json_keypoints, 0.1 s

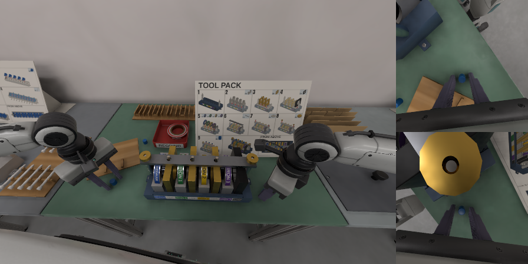R 352 -184 16, 0 0 -100, 85 -53 0, 37. L 298 349 15, 0 0 -100, -93 38 0, 36. Base. Head 10 46. Camera 149 14 477, 69 12 -72, 17 -99 0
{"right": {"points": [352.3, -183.8, 136.1, 328.3, -168.9, 16.0, 376.6, -199.0, 16.1]}, "left": {"points": [297.9, 349.0, 135.5, 271.8, 359.3, 15.5, 323.5, 338.4, 15.4]}, "base": [0.0, 0.0, 0.000], "head": [0.170, 0.801]}

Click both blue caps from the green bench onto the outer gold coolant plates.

{"right": {"points": [352.4, -183.8, 137.0, 344.1, -178.6, 17.0, 361.1, -189.2, 17.1]}, "left": {"points": [297.8, 349.1, 135.4, 288.5, 352.7, 15.4, 307.0, 345.2, 15.4]}, "base": [0.1, -0.1, 0.000], "head": [0.169, 0.800]}
